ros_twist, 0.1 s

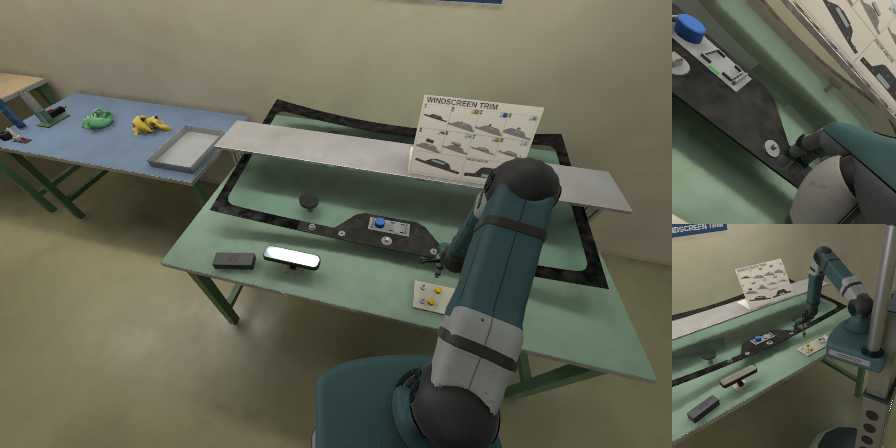R 514 -228 903, -1 -4 -100, 91 -42 1, 72, tips 15 3 124, 24 91 126, 6 90 125. Base. Camera 17 169 1749, 64 -3 -77, -5 -100 0

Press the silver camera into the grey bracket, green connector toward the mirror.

twist: {linear: {x: -0.216, y: -0.163, z: -0.059}, angular: {x: -0.06, y: 0.05, z: -0.40}}
gripper: {position: 0.072}
thumb: {thumb_x: 0.000, thumb_y: 0.000, thumb_z: 0.000}
index: {index_x: 0.000, index_y: 0.000, index_z: 0.000}
middle: {middle_x: 0.000, middle_y: 0.000, middle_z: 0.000}
cmd_vel: {linear: {x: 0.000, y: 0.000}, angular: {z: 0.00}}
